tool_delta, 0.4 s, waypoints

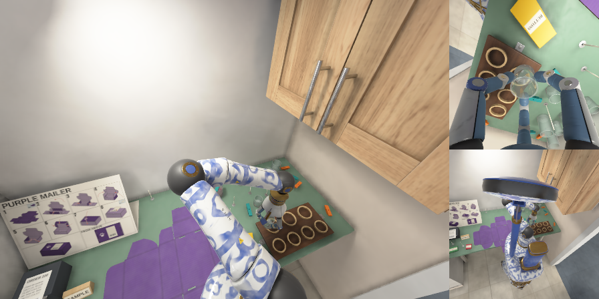R 194 694 358, -2 100 -1, -36 0 93, 40, tips 0 -28 146, 24 14 146, -25 14 146. Base. Head -14 40. Camera 1606, 0 64 77, 100 0 0

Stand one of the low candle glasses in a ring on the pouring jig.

R383452497500499517485t500510496i488493495m512493495 B500500500
